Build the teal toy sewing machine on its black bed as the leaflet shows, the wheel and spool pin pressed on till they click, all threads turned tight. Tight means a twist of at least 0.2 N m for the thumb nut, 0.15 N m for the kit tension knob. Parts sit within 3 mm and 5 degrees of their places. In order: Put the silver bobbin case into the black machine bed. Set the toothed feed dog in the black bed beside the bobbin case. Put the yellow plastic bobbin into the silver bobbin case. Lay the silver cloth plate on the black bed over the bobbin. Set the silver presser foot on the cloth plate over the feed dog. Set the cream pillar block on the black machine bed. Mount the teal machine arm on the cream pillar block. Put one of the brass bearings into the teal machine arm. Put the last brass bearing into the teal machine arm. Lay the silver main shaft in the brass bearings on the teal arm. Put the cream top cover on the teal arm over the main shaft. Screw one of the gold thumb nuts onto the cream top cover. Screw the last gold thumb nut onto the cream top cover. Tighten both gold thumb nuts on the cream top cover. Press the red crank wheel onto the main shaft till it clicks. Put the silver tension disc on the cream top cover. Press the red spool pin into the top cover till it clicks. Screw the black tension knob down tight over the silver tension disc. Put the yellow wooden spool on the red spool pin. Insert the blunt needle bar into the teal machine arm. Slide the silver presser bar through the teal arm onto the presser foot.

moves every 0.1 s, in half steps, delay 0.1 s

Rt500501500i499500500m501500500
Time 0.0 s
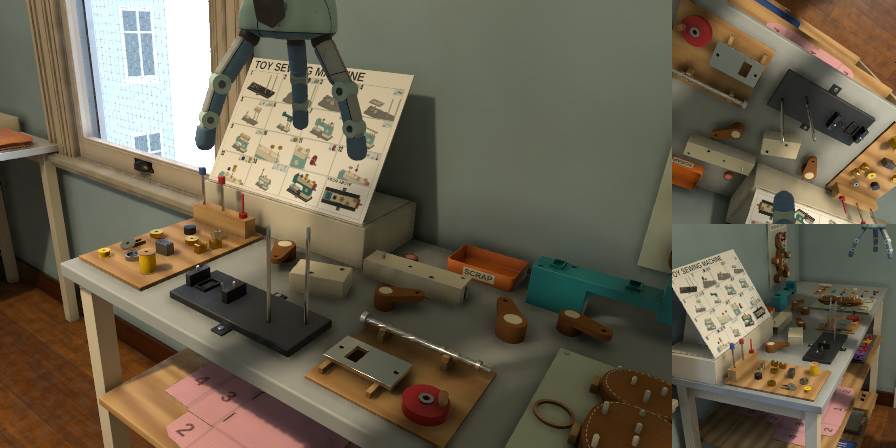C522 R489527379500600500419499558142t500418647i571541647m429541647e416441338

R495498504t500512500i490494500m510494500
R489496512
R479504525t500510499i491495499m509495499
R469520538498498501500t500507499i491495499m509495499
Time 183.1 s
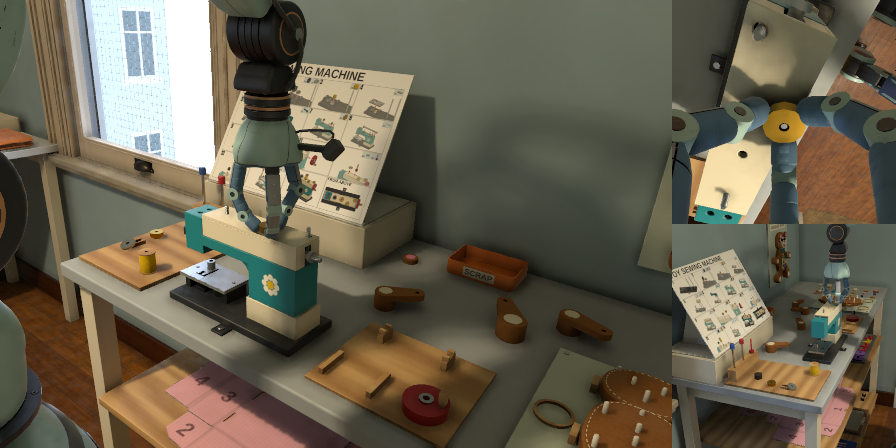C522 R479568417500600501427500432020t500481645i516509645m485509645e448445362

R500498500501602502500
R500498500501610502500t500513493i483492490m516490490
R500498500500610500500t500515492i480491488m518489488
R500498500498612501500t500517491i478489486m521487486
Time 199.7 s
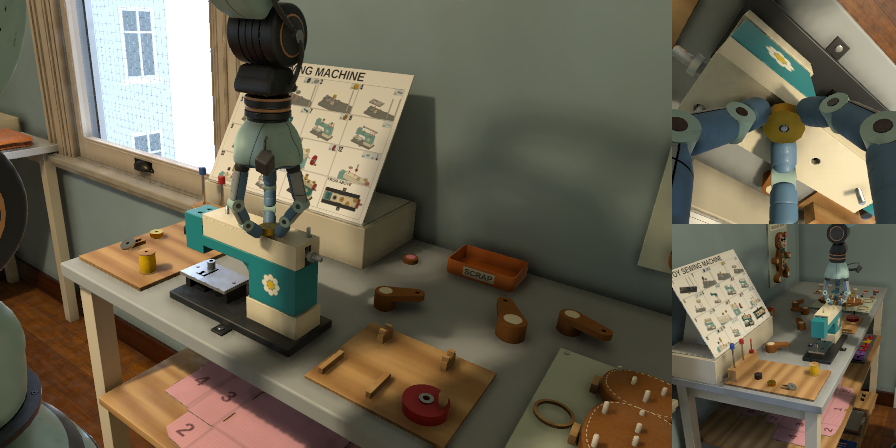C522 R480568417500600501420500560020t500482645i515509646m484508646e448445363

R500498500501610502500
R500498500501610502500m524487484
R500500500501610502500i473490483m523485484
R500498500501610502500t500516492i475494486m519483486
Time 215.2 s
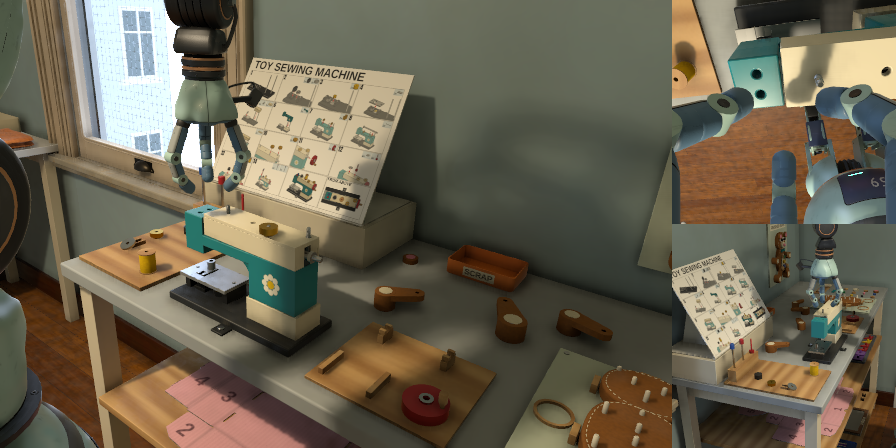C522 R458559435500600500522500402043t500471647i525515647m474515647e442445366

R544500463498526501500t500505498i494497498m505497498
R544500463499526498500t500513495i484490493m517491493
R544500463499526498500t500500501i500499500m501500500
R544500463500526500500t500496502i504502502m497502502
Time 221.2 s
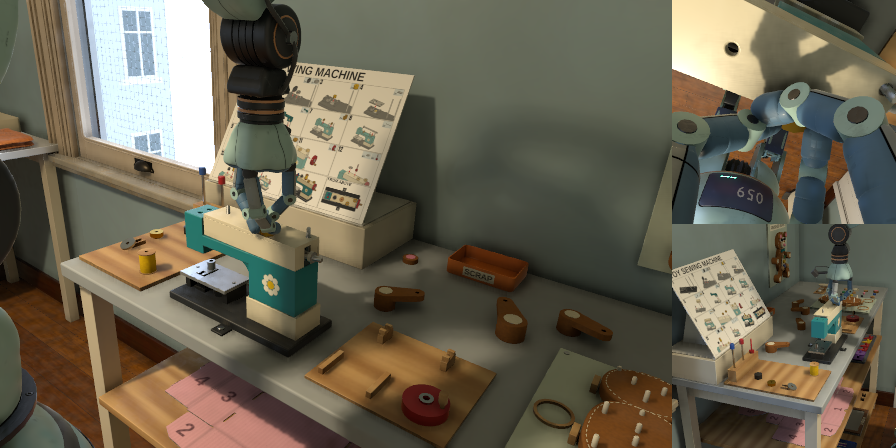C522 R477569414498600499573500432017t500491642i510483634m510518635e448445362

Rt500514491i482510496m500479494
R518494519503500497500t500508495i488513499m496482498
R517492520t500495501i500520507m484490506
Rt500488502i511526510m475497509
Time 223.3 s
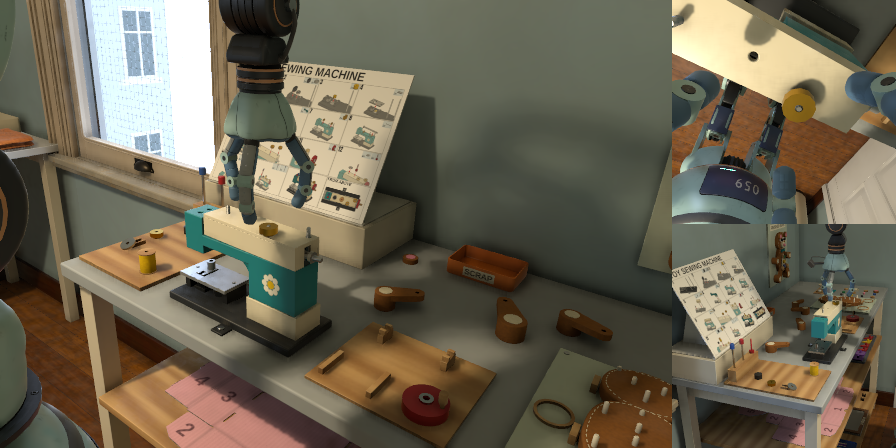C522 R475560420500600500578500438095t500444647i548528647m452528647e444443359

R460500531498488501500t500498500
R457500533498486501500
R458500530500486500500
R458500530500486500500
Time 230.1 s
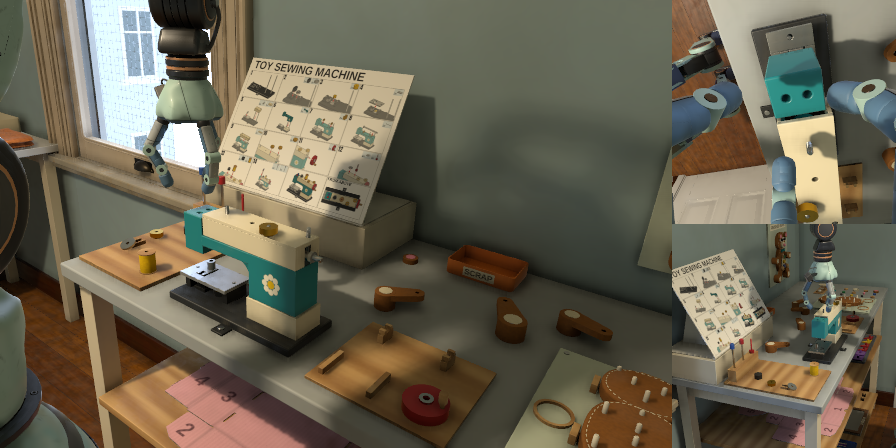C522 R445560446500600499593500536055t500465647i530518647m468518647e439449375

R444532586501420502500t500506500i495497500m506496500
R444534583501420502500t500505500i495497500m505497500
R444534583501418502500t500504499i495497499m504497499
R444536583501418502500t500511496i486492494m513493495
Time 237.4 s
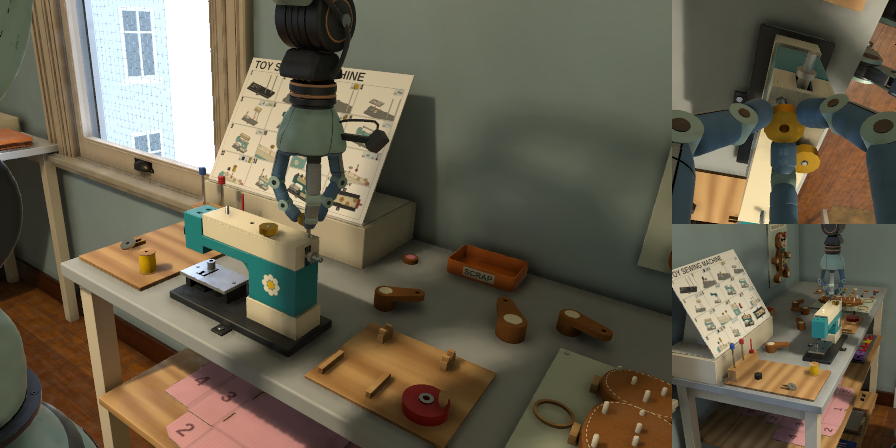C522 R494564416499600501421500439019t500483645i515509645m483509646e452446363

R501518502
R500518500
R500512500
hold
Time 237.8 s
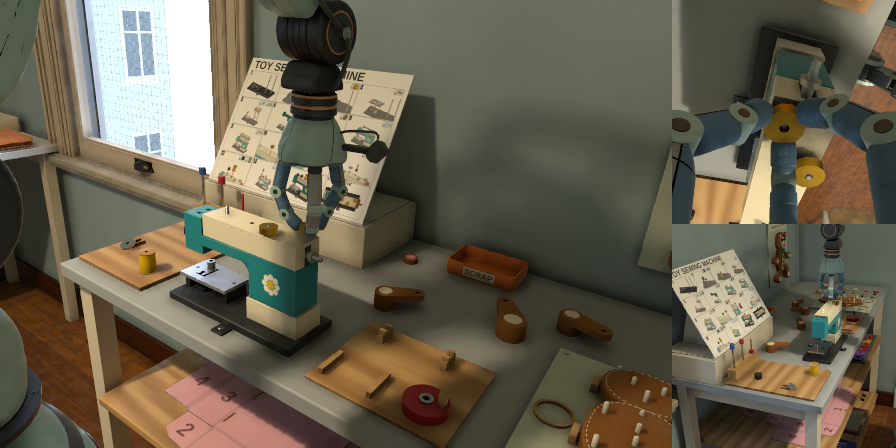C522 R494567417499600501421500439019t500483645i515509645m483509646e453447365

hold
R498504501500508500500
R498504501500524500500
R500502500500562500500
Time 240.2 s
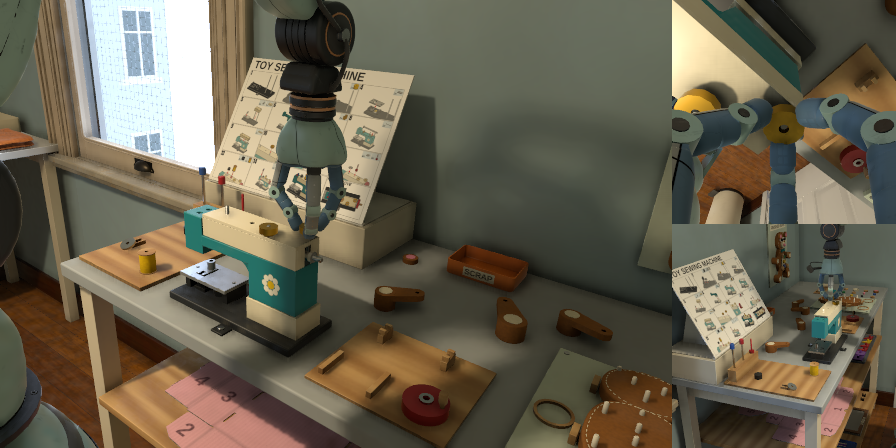C522 R494567417499600501582501443019t500483645i515509645m484509645e453447365

R502504499500622500500
R502502499500622500500
R502504499500618503500
R500504500500618503500
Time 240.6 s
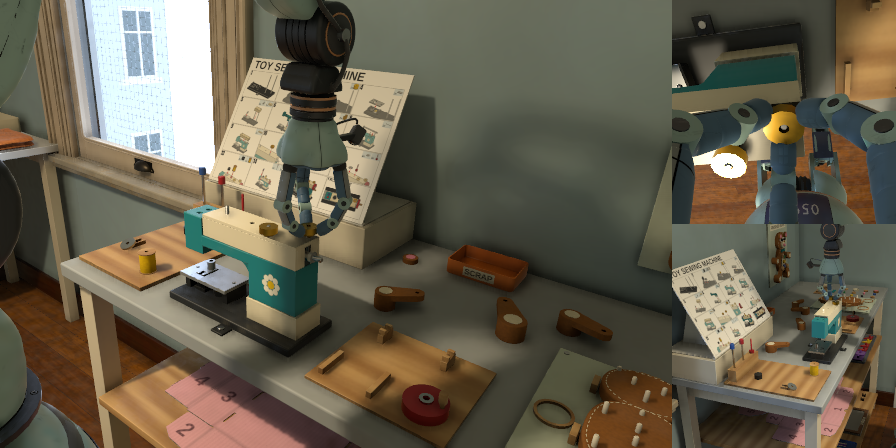C522 R494567417498600501496501400019t500483645i515509645m484509645e454447365

R499502498498614501500
R499504498500570500500
R500504500500528500500
hold
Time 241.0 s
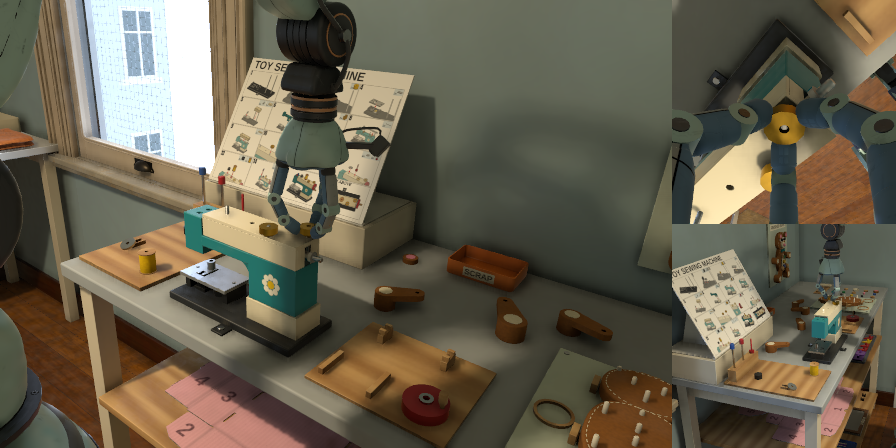C522 R494567417499600501455501411019t500483645i515509645m484509645e454447365

hold
R500504500500498500500t499514494i482492491m519489489
R500502500500488500500t500505498i494497497m507496497
R497500500500450500500t500499500i501500500m499500500
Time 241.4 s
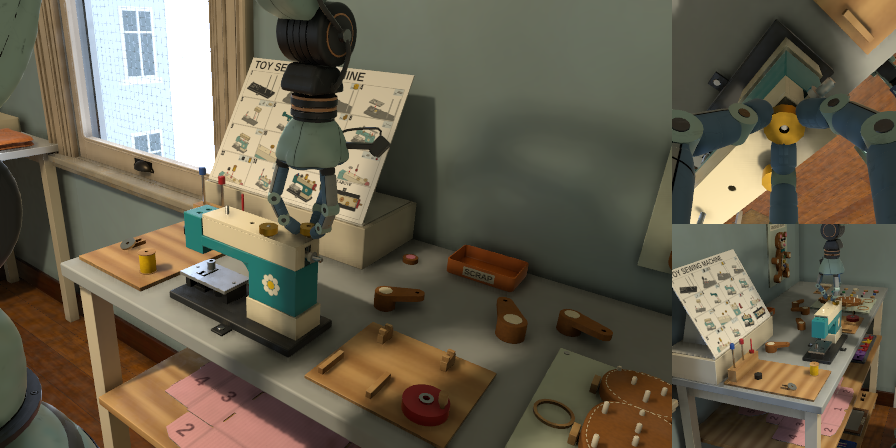C522 R494567417499600501458501409020t500483646i515509645m483509646e454447365

R497498500500412500500t500497500i503501500m498502500
R497498500502392499500t500496500i504502500m497503500
R497496500502388499500
R498496501500388497500
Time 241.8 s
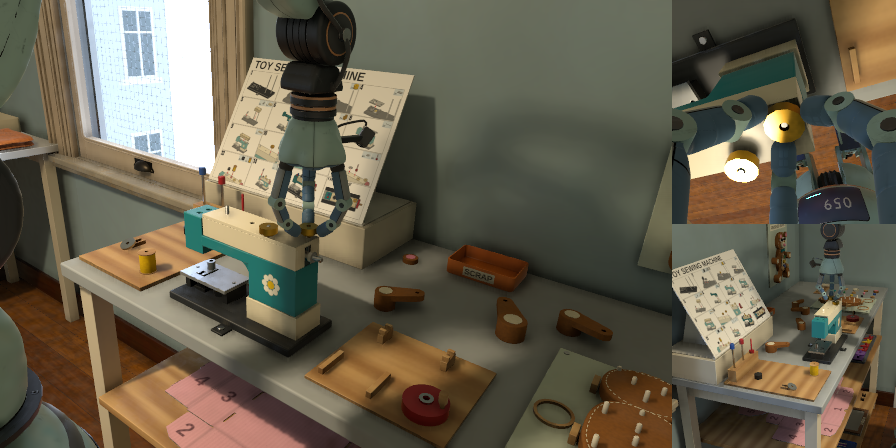C522 R493567417499600501530502405028t500479646i519511645m480512646e453447364

R500498500500390497500t500497500i502501500m498501500
R500500500500388500500i502501501m498501501
R500500500500388500500t500497501i502501501
R500500500502390499500i502501501
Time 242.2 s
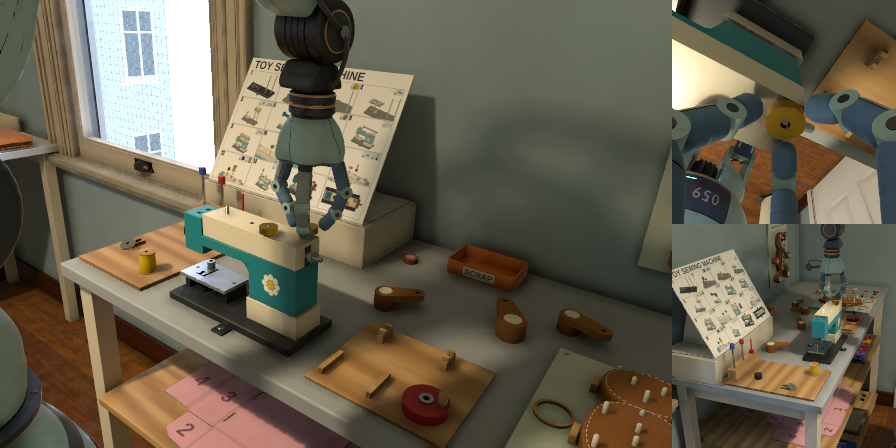C522 R493566417499600501594501467034t500475646i521512646m478513647e453447364

R500500500502390499500
R500500500502388499500
R500500500500388500500
R500500500499388498500
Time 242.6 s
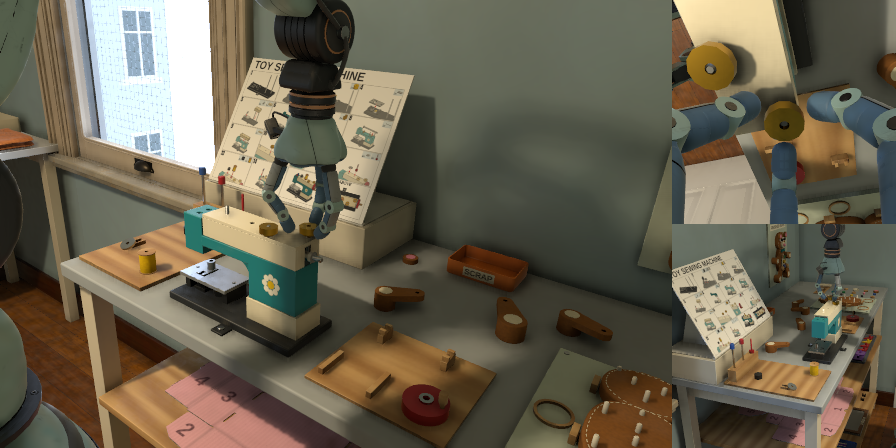C522 R493566417499600501593501537035t500475647i522513647m478513647e453447364

R500500500500388497500
R500500500502390499500
R500500500500390500500
R500500500500392500500
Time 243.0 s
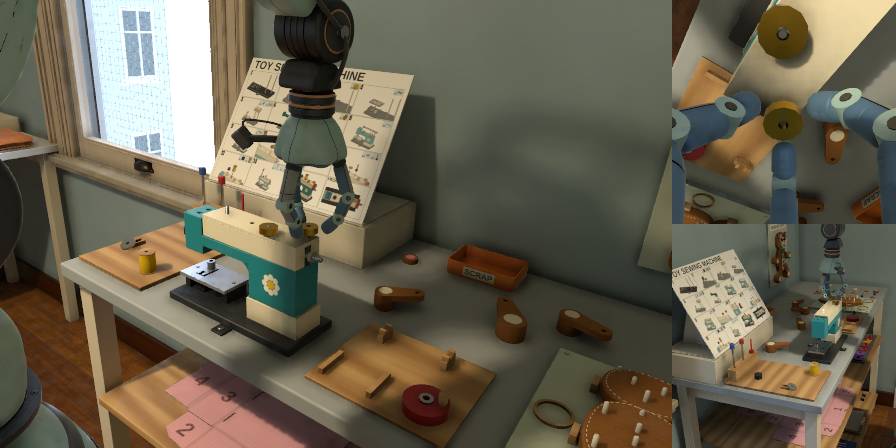C522 R493566417499600501535499594035t500475647i522513647m478513647e453447364

R500500500502388499500
R500500500502388499500
R500500500500388497500
R500500500500390497500
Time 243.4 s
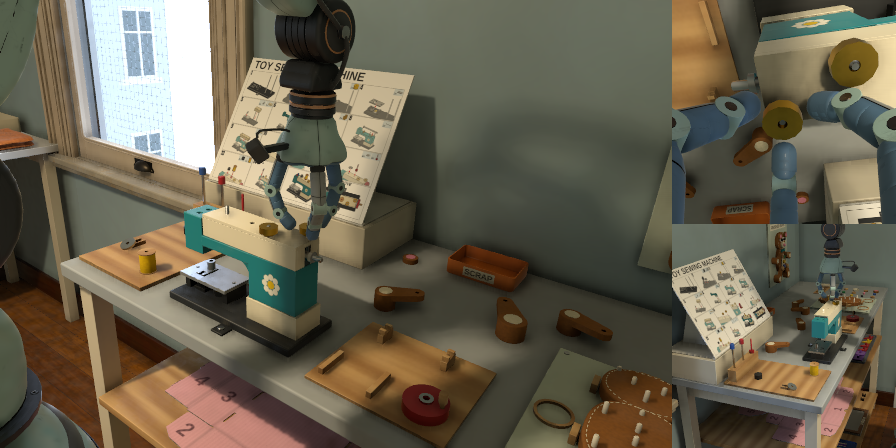C522 R493566417499600501454498589035t500475647i522513647m478513647e453447364

R500500500500388500500
R500500500500388500500
R501502502502388499500
R500502500500388497500
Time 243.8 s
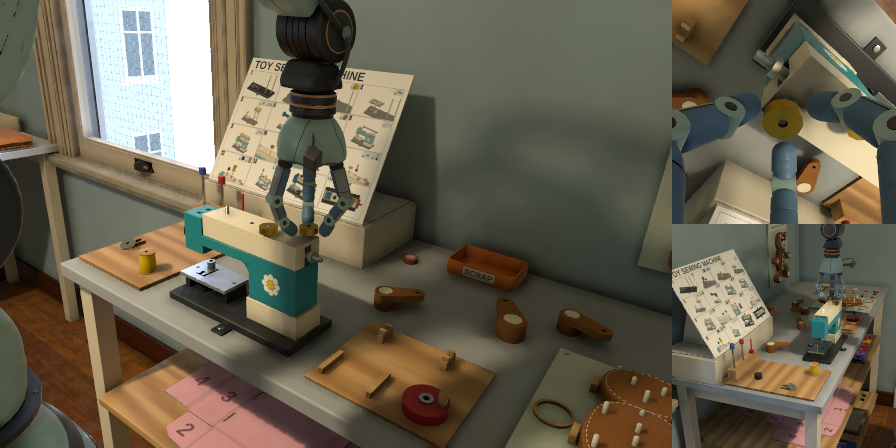C522 R494566417498600501404498526035t500475647i522513647m478513647e453447364

R500504500500388497500
R500506500502390499500
R500506500502396499500
R500504500500436500500
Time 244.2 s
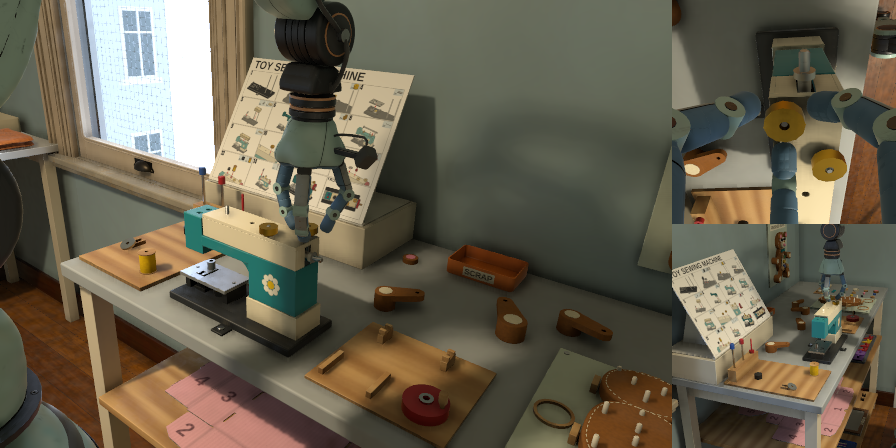C522 R494568417499600501415500447035t500475647i522513647m478513647e453447365

R500500500500478500500
hold
hold
Rt500505500i496497500m504497500
hold
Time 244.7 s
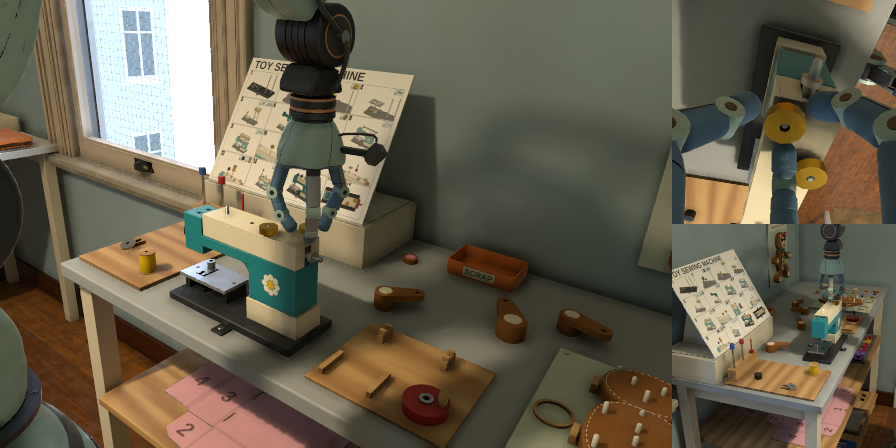C522 R494568417499600501421500439035t500475647i522513647m478513647e453447365

R499500498t500505500i495497500m505497500
Rt500501499i498499499m502499499
Rt500507497i491495496m509495496
Rt500514494i484491491m516491491
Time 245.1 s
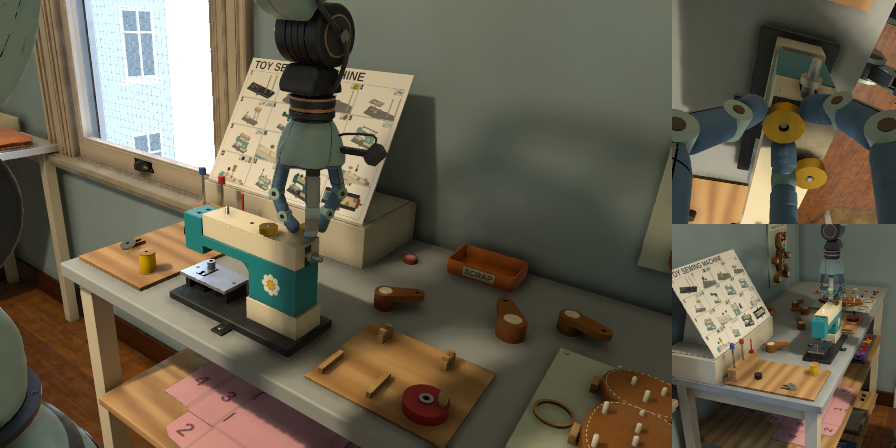C522 R493568417499600501420500439025t500479646i518510646m483510646e453447365

R500500500t500510496i489494494m510494495
Rt500511495i487493493m512493494
R500498500500502500500t500513494i485491492m514492492
R500498500500506500500t500514494i483491491m516491491
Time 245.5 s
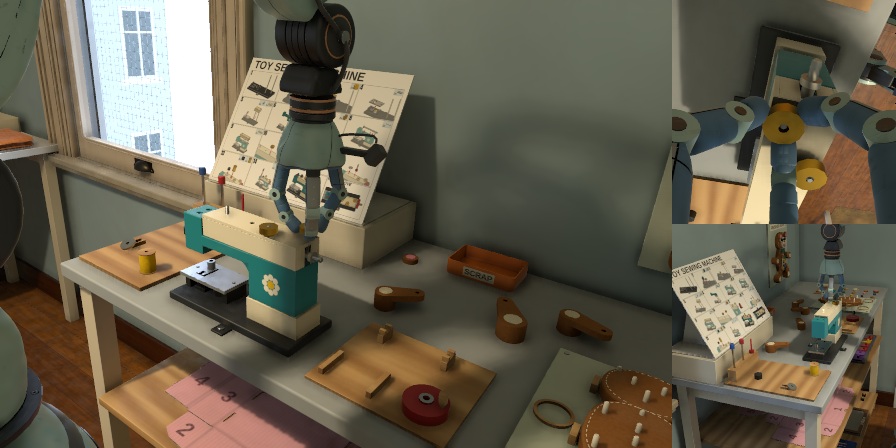C522 R494568417499600501420500440021t500481646i516509646m485509645e453447365

R500500500500518500500
R500500500500554500500
R500498500498590501500m515490491
R500498500498608501500
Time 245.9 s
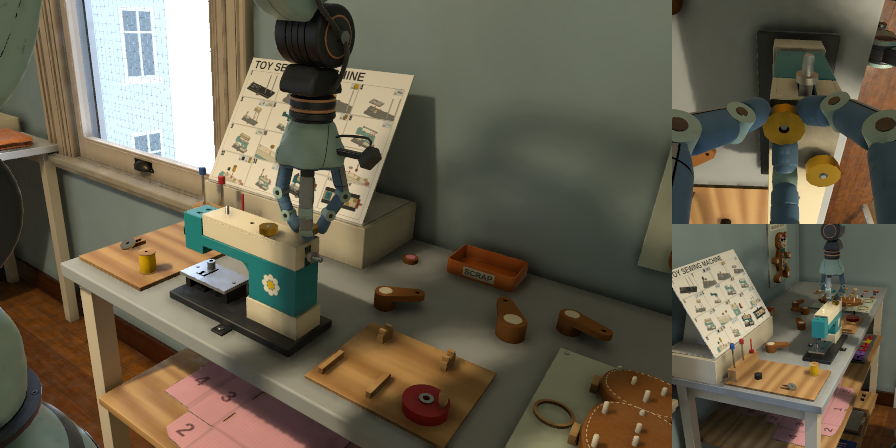C522 R494568417499600501403499475020t500482646i516508646m485509645e453447365

R500500500498608501500t500515492i480490489m518488489
R499498498500612500500t500517491i478489487m520486487
R499498498500610500500t500519490i476488485m522485485
R500498500500610503500
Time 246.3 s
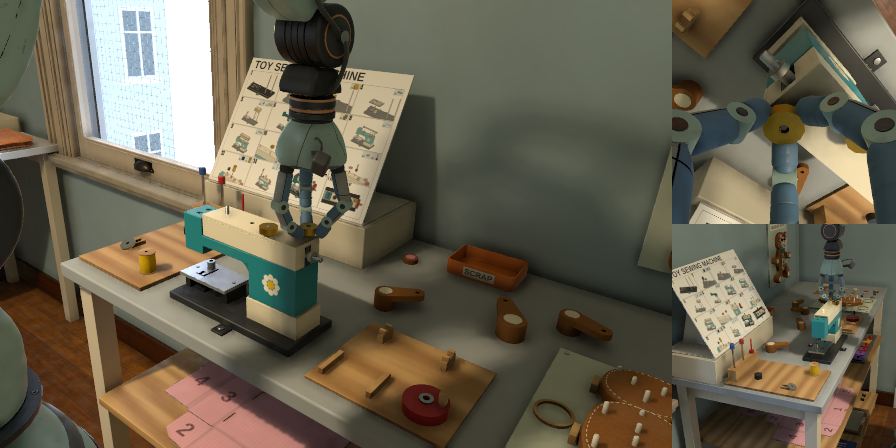C522 R494568417500600501415499553020t500482646i516508645m485509645e453447365

R500498500500612503500m523485484
R500498500498610501500
R500498500498610501500
R500498500501610502500
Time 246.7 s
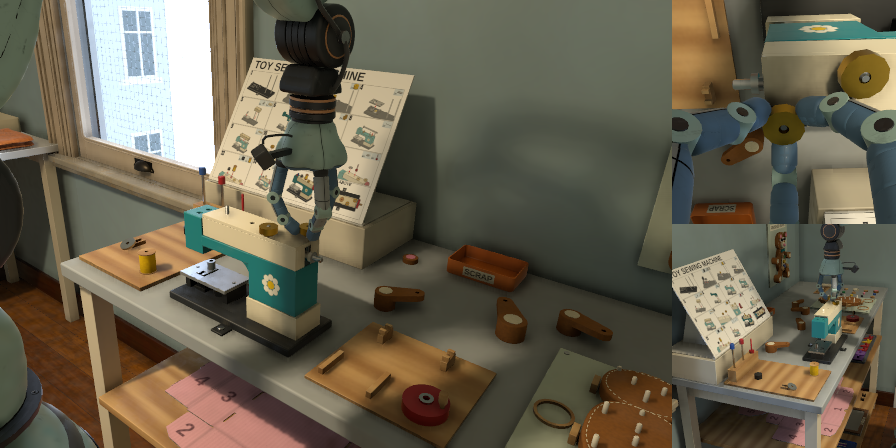C522 R494568417499600501481499598019t500482646i516508645m485509645e454447365

R500498500501612502500
R500498500498610501500
R500498500498612501500
R500498500500612500500i476490485
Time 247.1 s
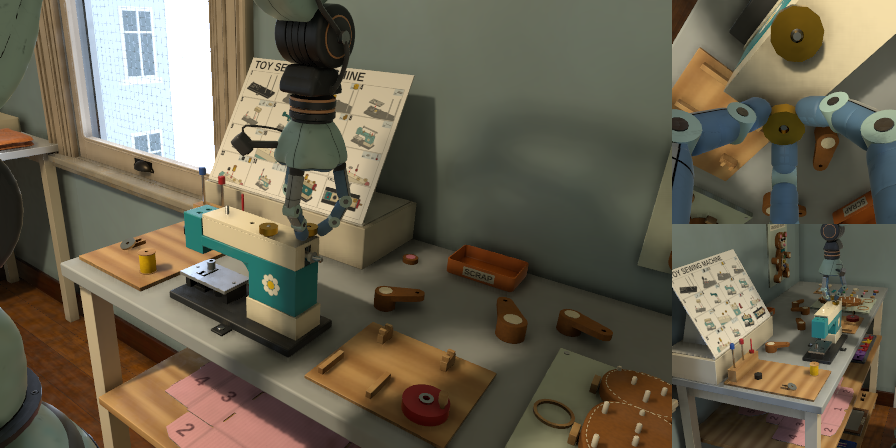C522 R494568417499600501559500580019t500482646i516508645m485509645e454447365

R499498498501612502500
R500498500501608502500
R500498500498608501500
R500498500498612501500
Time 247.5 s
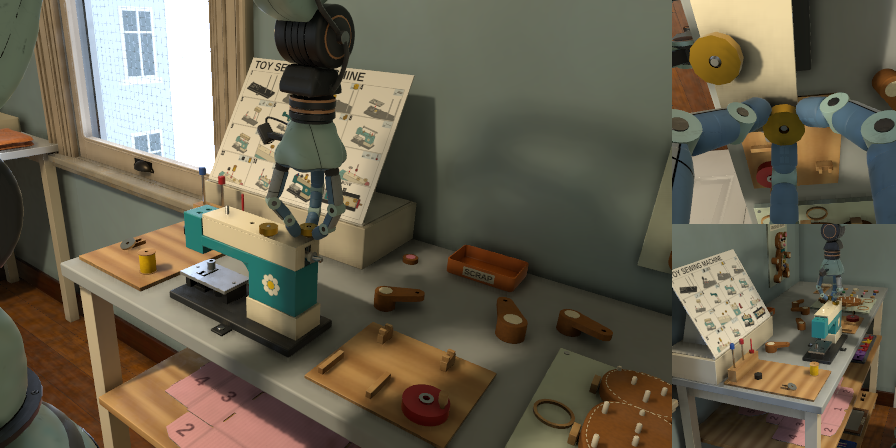C522 R494568417499600501599501511019t500482646i515509645m485509645e454447365

R500498500501612502500
R499498498501612502500
R499498498498612501500
R499498498498612501500
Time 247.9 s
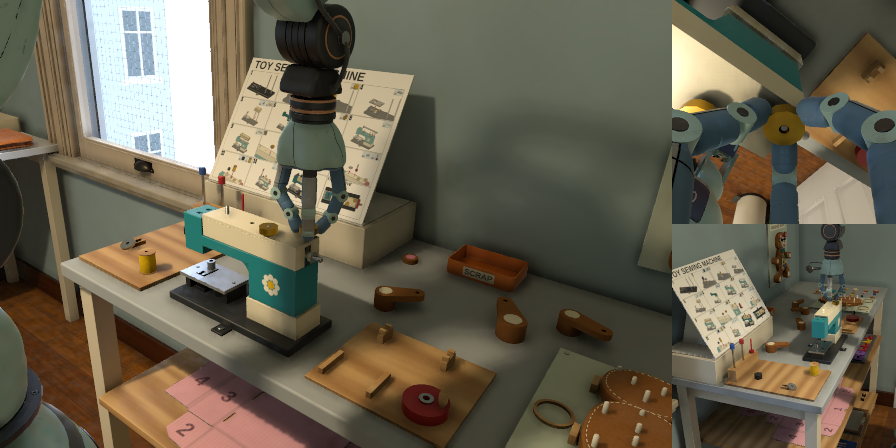C522 R494568417499600501575502434019t500482646i515508645m485509645e454447365

R499498498500612500500
R499498498500608500500m522484484
R499498498498608501500
R499498498500610503500
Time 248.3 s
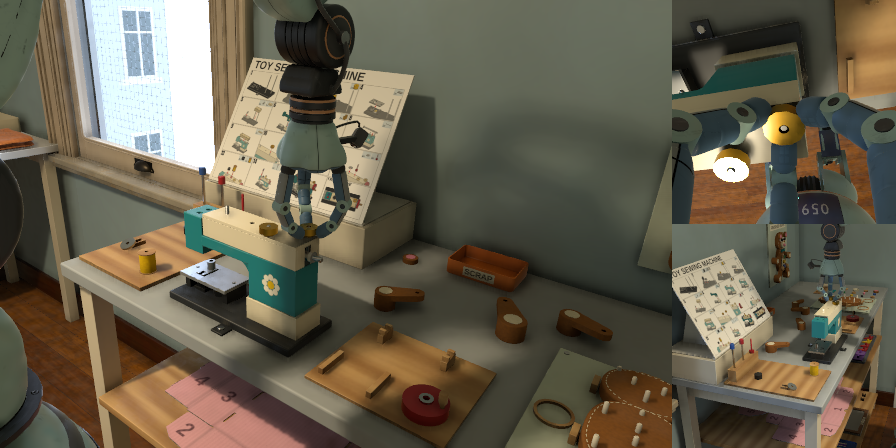C522 R494568417499600501503501400019t500482646i515508645m485509645e454447365

R497498500500604500500
R497498500500564500500
R497498500500524500500
hold
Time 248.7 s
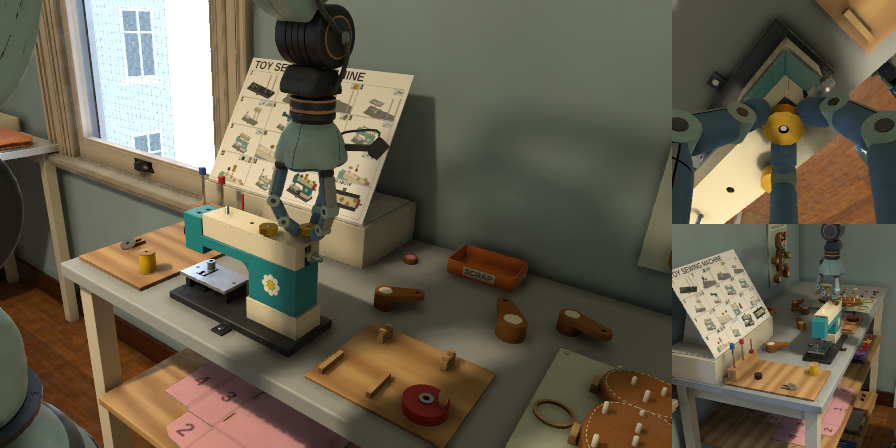C522 R494568417499600501454501411019t500482646i515508645m485509645e453447365

hold
Rt500514493i481492490m518488489
R498496501500488500500t500505498i493497497m506496497
R498494501500450500500t500499500i501500500m499500500
R498492501500410500500t500497500i503501500m497502500
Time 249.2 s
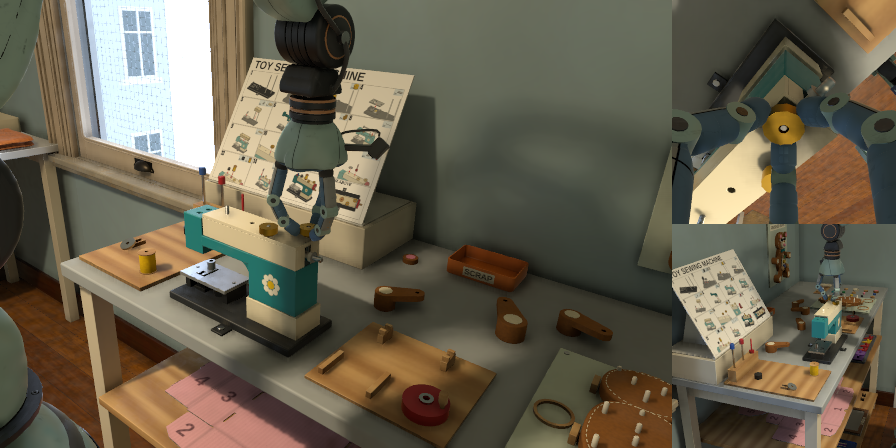C522 R494568417499600501461501408021t500481646i516509646m484509645e453447365

R499492498502390499500t500496500i504501500m496502500
R499494498502388499500
R500496500500388500500t500498500m499501500
R500500500499390498500t500499500i501501500m499501500
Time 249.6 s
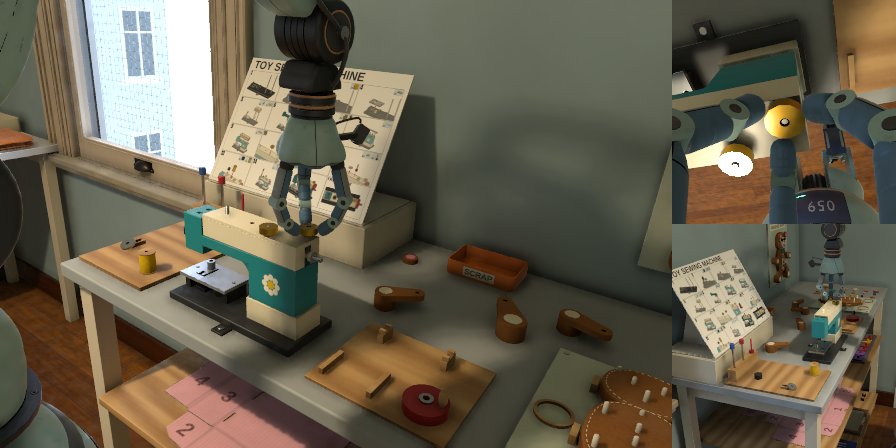C522 R493566417499600501540502408030t500477646i520511646m480511646e453447364

R500502500502390499500t500498500i502502500m499502500
R500500500502390499500m498502501
R500500500502390499500
R500500500500388500500t500499500
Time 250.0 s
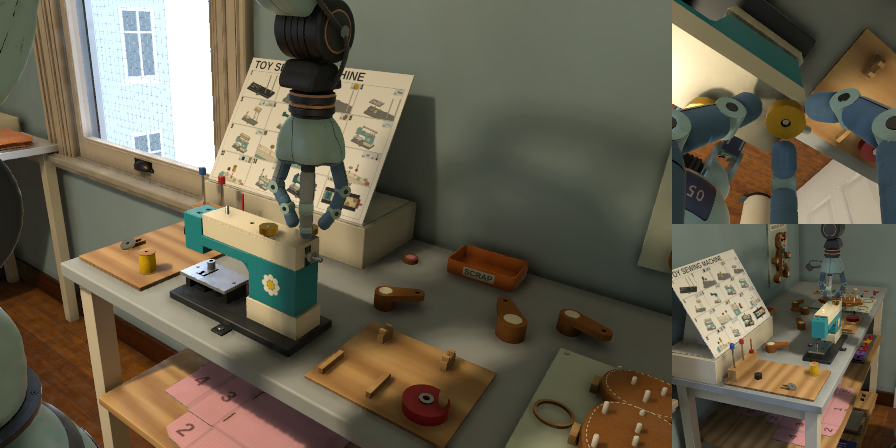C522 R493566417499600501594501467034t500475646i522512646m479512646e453447364

R500500500500390500500
R500500500502388499500m499500500
R500500500502388499500
R500500500500388497500
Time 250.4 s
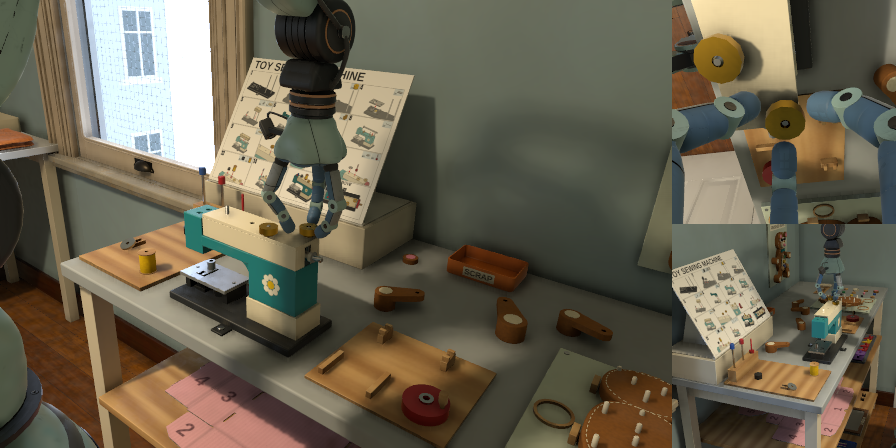C522 R493566417499600501588500547035t500474646i522513646m478513646e453447364

R500500500500390497500
R500500500500388500500
R500500500500388500500
R500500500502390499500
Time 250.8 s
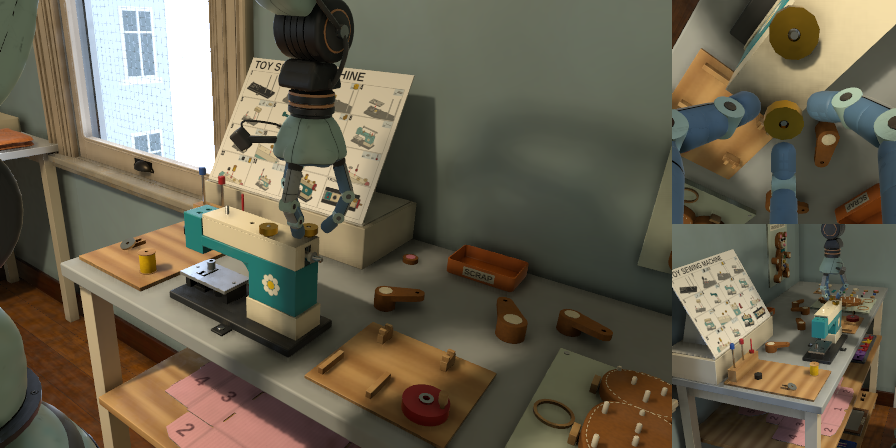C522 R493566417499600501525499597035t500474646i522513646m478513646e453447364

R500500500502388499500
R500500500500388497500
R500500500500388497500
R500500500500390500500
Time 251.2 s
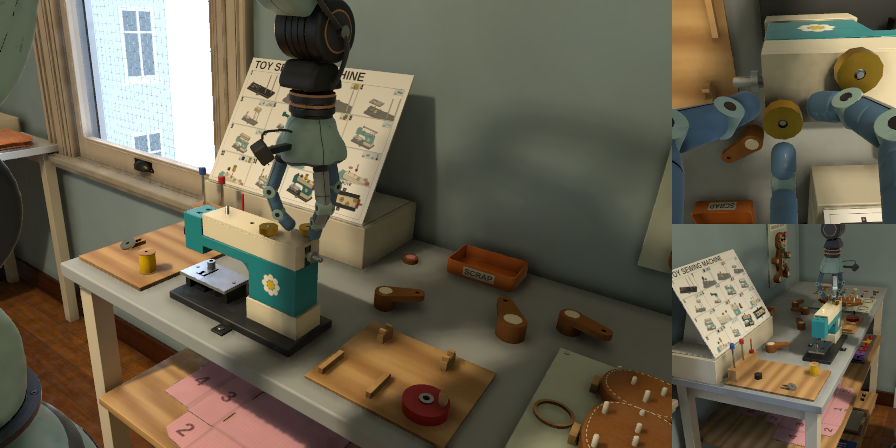C522 R493566417499600501445498583035t500474646i522513646m478513646e453447364

R500500500500390500500
R500500500502388499500
R500502500502388499500
R500504500500388497500
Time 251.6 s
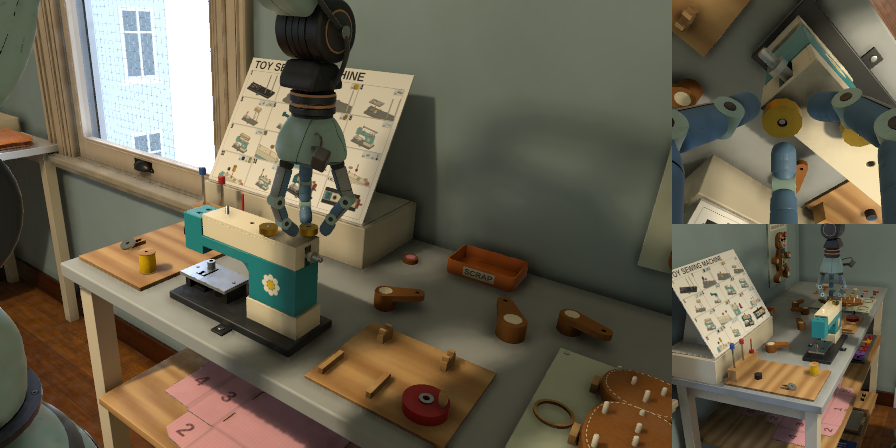C522 R493566417499600501401498515035t500474646i522513646m478513646e453447364

R501506502500388497500
R500506500502394499500
R500504500500434500500
R500500500500476500500
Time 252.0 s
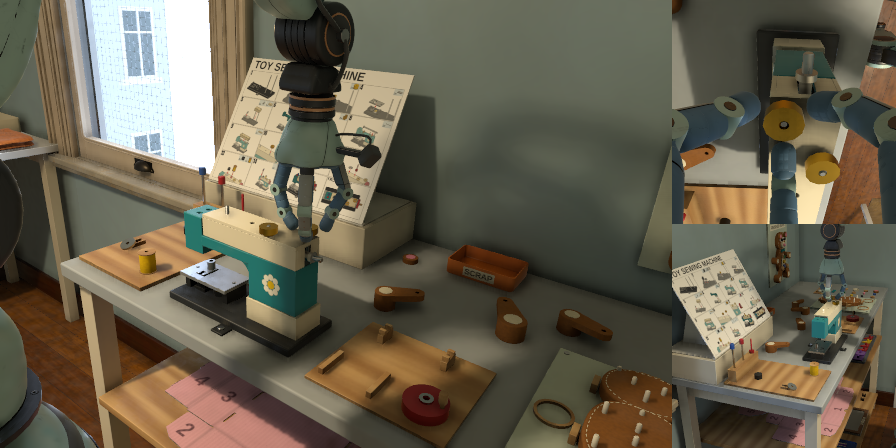C522 R493568417499600501420500440035t500474646i522513646m478513646e453447365

hold
hold
Rt500504500i496498500m504498500
hold
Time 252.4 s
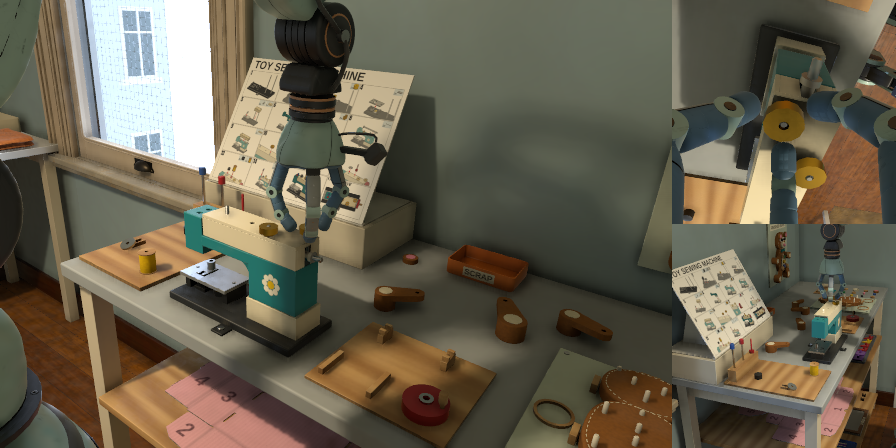C522 R493567417499600501421500439032t500476646i520512646m479512647e453447365

R502500499t500504500m504498500
Rt500504500i496498500m504498500
Rt500500501i499500500m501499500
Rt500506497i492495496m509495496
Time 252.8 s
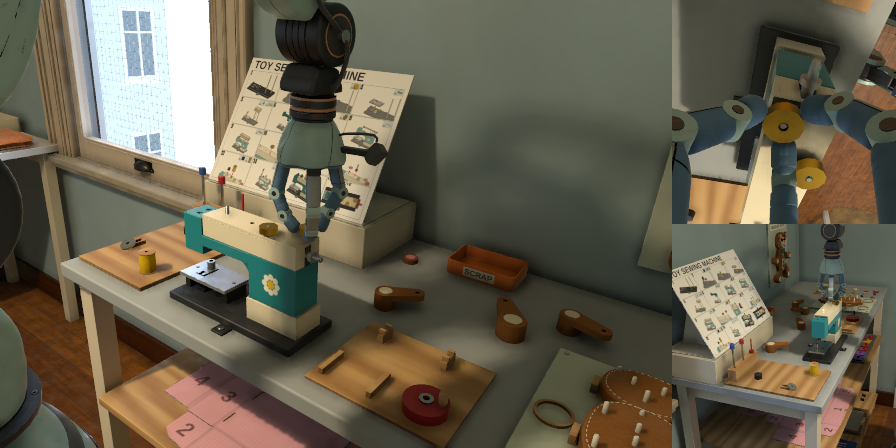C522 R494567417499600501421500439022t500481646i516509645m483509646e453447365

Rt500512494i485491492m516491491
hold
R500500500t500513494i484491491m517490490
Rm517491491
hold
R500500500500506500500
R500500500500518500500
R500498500500554500500
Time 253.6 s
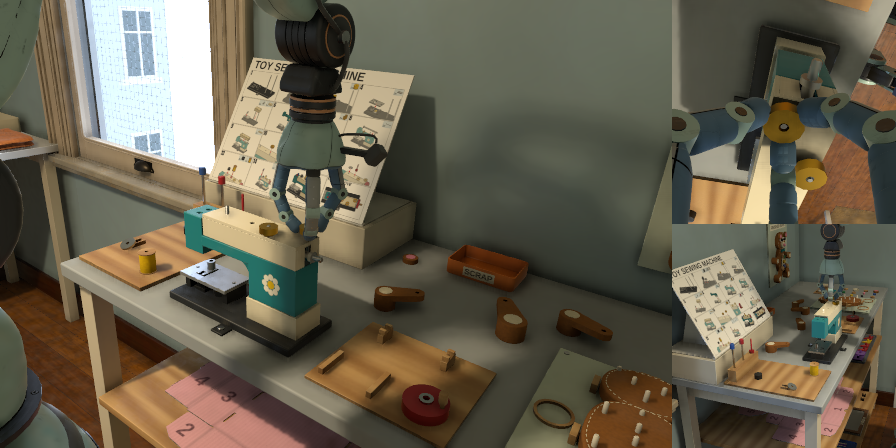C522 R493568417499600501419500442020t500482645i516509645m484509645e454447365

R500498500500590500500
R500500500498606501500t500513494i482490490m518491490
R500500500500608503500t500515493i480489488m520489488
R502498499500608500500t500517492i477488486m522488486
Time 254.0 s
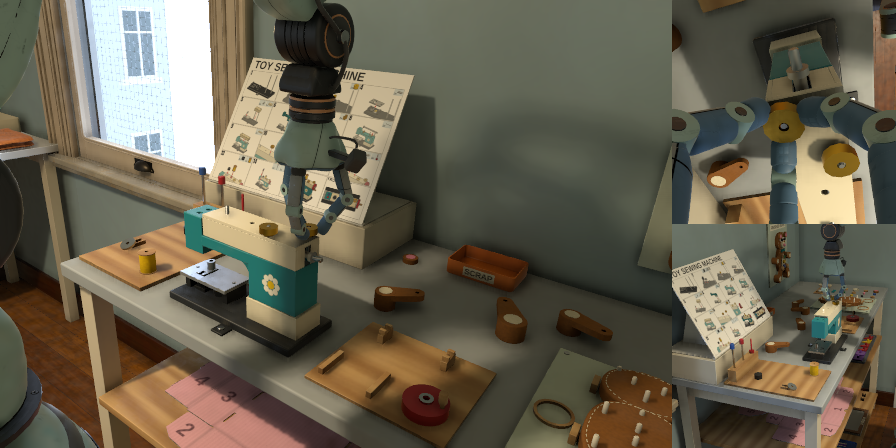C522 R494568417499600501400499504020t500482645i516509645m485509645e454447365

R500498497498610501500t500518491i476487485m523487485
R499500498498612501500
R499498498498612501500
R499498498501610502500
